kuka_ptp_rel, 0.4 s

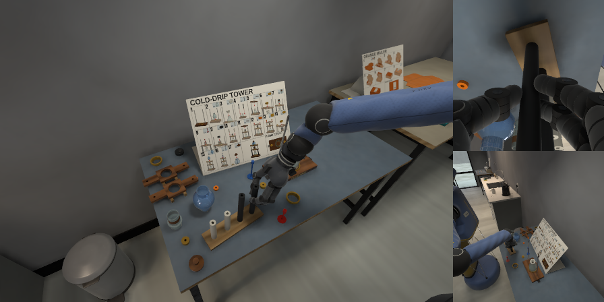R joints 103 61 -124 128 -44 5 -30, 562 -205 122, -3 47 -88, -100 -5 0, 11, tips 0 -18 176, 15 15 178, -15 16 178. Torso joints 674. Base. Head -10 43. Camera 137 -22 774, 72 -13 -69, -18 -98 0

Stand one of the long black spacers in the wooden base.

PTP_REL {A1 3.23, A2 1.27, A3 2.21, A4 1.46, A5 -3.31, A6 2.89, A7 2.21}
GRIP(0.0)
SET_thumb({thumb_x 0.0, thumb_y 1.4, thumb_z -0.6})
SET_middle({middle_x 0.0, middle_y -1.1, middle_z -0.3})
